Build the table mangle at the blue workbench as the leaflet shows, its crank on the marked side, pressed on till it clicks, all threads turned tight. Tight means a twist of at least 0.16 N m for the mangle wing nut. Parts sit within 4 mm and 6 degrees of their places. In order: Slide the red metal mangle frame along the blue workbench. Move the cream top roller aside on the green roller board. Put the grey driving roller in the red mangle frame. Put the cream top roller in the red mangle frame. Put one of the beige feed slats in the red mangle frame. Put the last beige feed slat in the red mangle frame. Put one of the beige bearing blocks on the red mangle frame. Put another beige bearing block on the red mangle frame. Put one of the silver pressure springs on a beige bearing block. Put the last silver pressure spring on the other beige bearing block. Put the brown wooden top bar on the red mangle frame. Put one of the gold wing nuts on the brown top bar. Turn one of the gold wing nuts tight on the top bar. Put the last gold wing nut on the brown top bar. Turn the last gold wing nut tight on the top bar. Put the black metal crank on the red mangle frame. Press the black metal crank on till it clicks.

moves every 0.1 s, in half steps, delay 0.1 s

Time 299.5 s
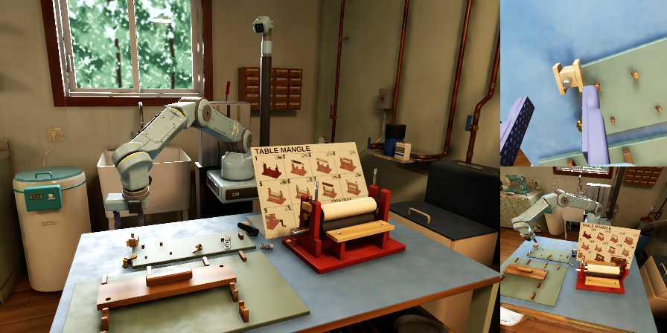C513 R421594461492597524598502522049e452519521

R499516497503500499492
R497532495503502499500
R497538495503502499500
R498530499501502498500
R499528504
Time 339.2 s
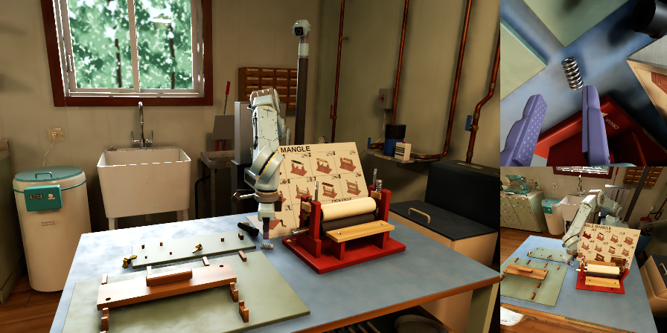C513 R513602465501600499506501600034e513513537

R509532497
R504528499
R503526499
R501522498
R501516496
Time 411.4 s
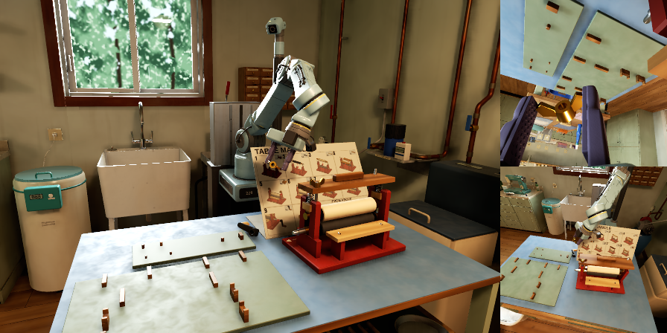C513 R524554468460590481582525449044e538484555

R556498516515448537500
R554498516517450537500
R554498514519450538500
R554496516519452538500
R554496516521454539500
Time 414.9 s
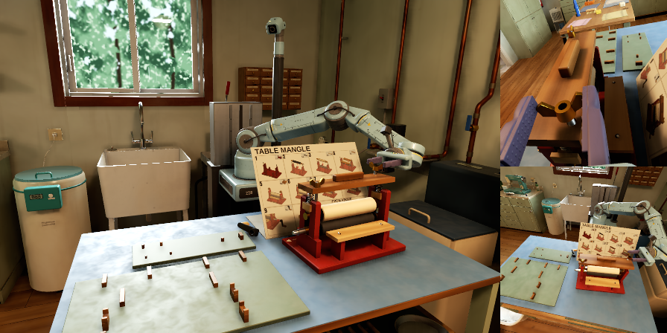C513 R592553489416502445446503584044e589525578

hold
hold
R501500498498500499512
hold
R502496494500498500500
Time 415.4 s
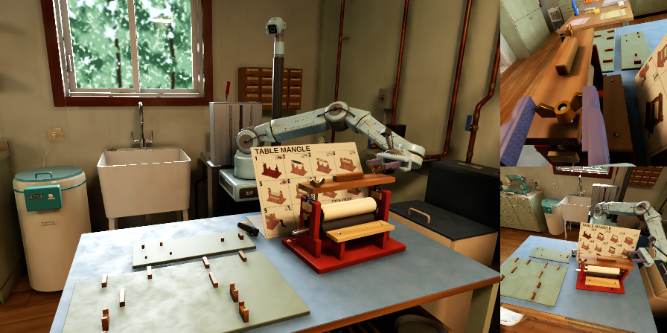C513 R592554489416502446446503584051e589526578

hold
R502496494503490499500
R500496494507474498500
R498498493517466487500
R496502492532466468500
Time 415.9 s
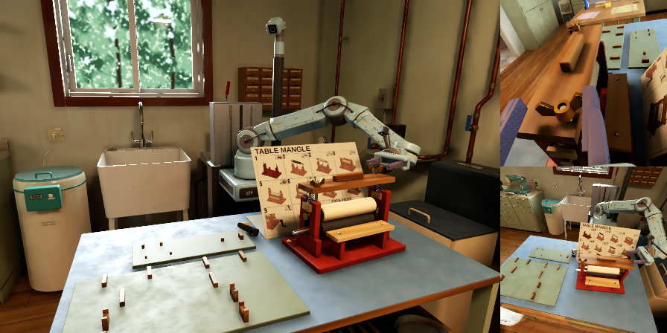C513 R592554489423506437437501577056e588521580

R495506490544466458500
R497506491551466454500
R497504491552468456500
R497504491556468459500
R498504493557468462500
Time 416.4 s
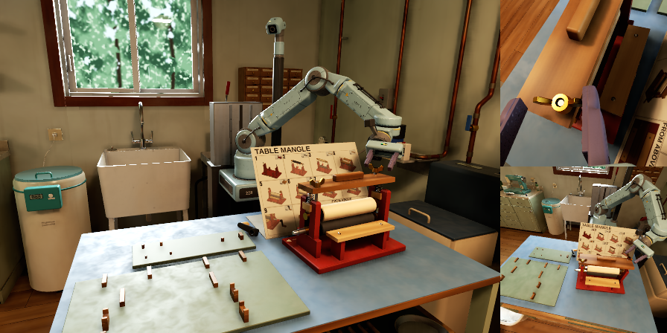C513 R591555487455558433417499555056e568492578

R498502493560468465500
R497500495561470470500
R498498493564468473500
R499498496563468475500
R499498496562470478500
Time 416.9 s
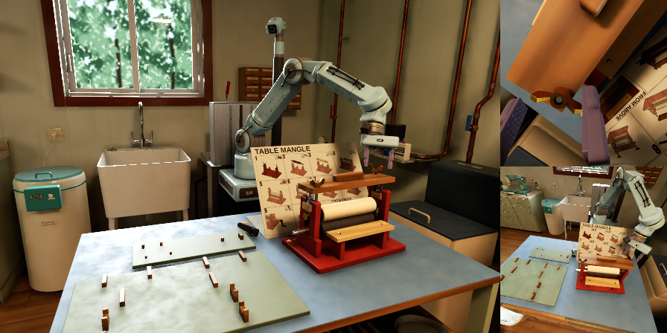C513 R590556486490595470404498528056e545483561

R503500491549476485500
R511502485530486493500
R515502494516494497500
R513502513
R512500527
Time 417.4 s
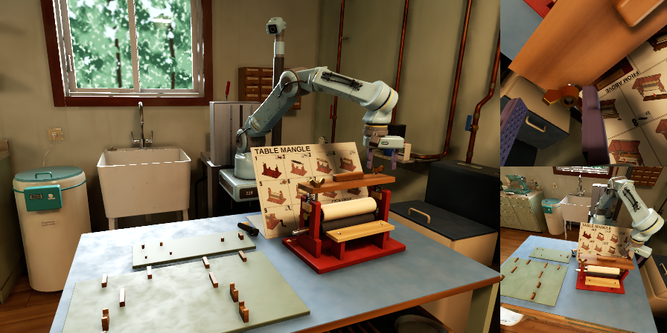C513 R592556484500600500401500513056e540494547

R521498532
R532500523
R539500509
R540500492
R537500478
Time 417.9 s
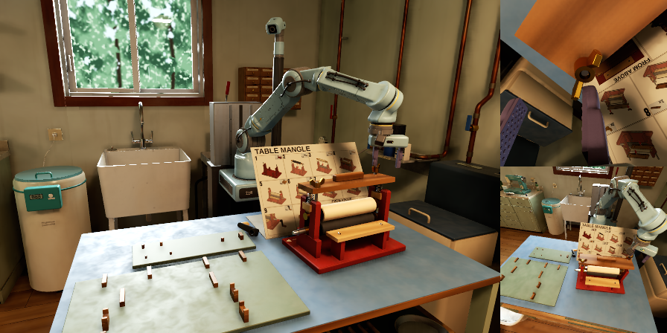C513 R599556489500600500401500514056e543493549

R521502467
R504502457
R489502458
R473502466
R462500481
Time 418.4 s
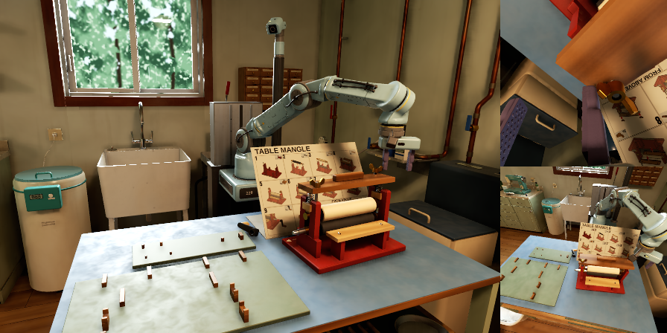C513 R601556480500600500401500514056e549504543

R457498496
R462498513
R472500527
R487500538
R502500545
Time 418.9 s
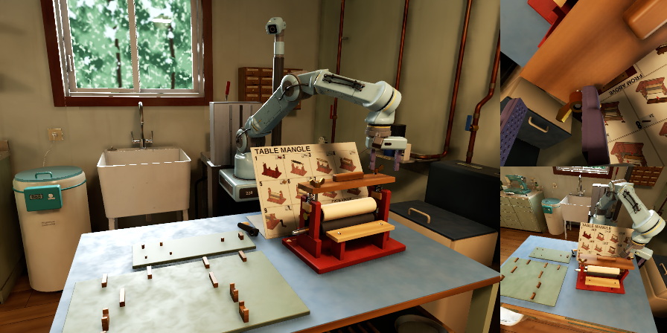C513 R592556482500600500401500514056e541497544

R517500544
R532498532
R539500511
R542500495
R538502481
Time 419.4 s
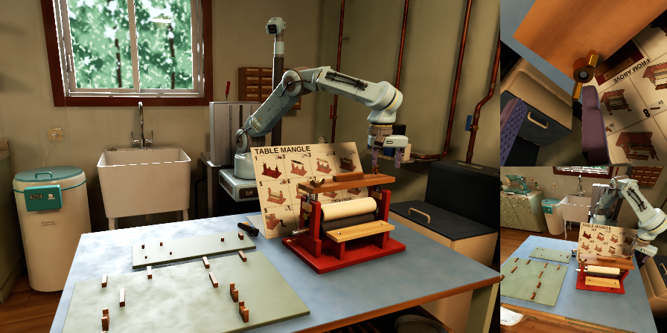C513 R598556489500600500401500514056e543493549

R526502466
R509502467
hold
R499500496
hold
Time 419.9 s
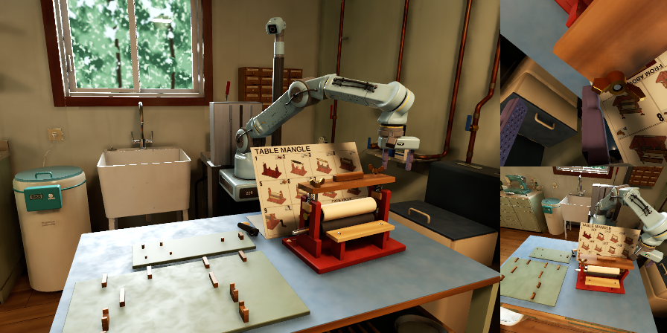C513 R603556484500600500401500514056e548502545

hold
R491500482
R483500467
R470502471
R462502487
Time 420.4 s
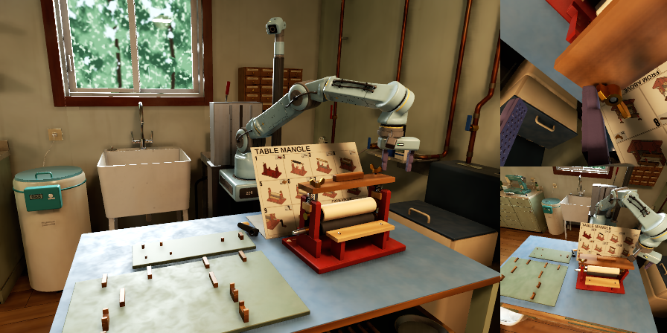C513 R600556479500600500401500514056e548505543

R460498506
R465498518
R477500532
R493500542
R511500544
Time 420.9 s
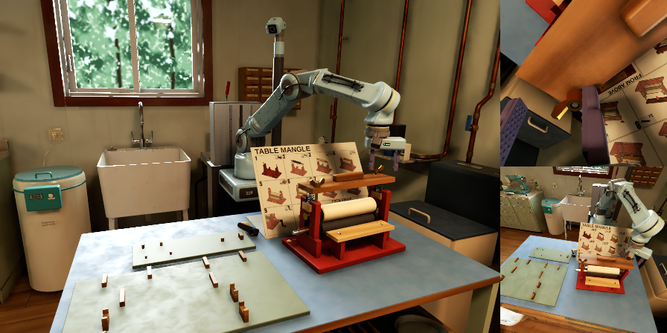C513 R592557483500600500401500514056e541496545

R523498539
R534500524
R540500505
R540502488
R535502476
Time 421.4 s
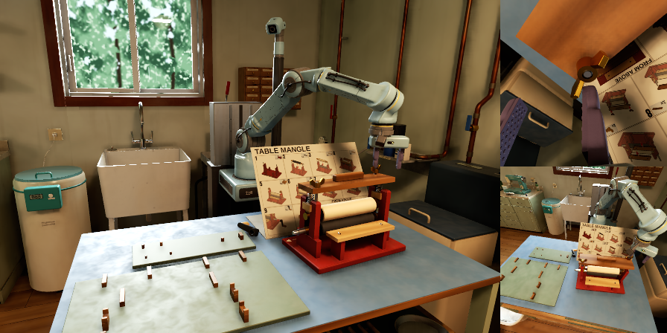C513 R599556489500600500401500514056e543494548

R518502464
R501502458
R482500460
R470500469
R463500486
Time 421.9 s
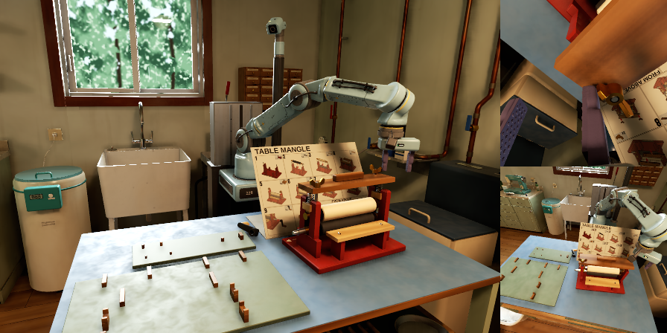C513 R600557480500600500401500514056e548505543

R460500501
R463500517
R473500529
R491500541
R506500546
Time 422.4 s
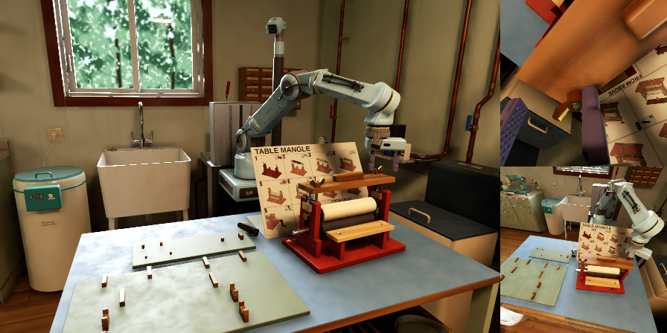C513 R592557483500600500401500514056e541496545

R523498539
R534500524
R540502505
R540500492
R533500477
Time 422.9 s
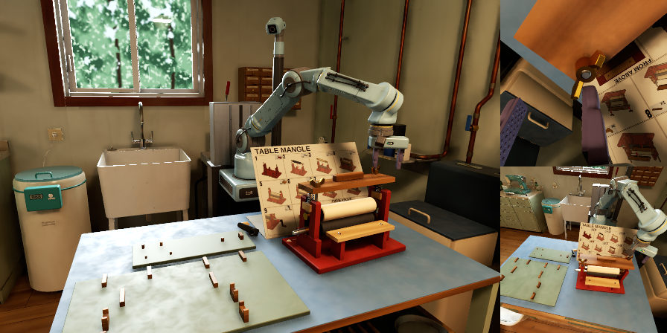C513 R599557489500600500401500514056e543494548

R520502465
R502502456
R489502458
R472500470
R463500486
